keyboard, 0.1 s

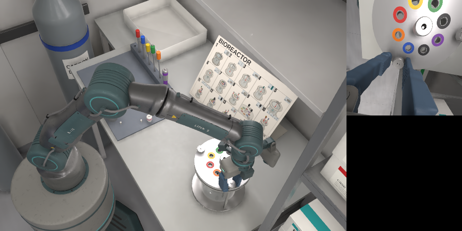R 197 1016 503, 0 100 0, 90 0 43, 31. Base. Camera 1223, 0 80 60, 100 0 0

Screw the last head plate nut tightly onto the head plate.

> a3 w2 q12 z8
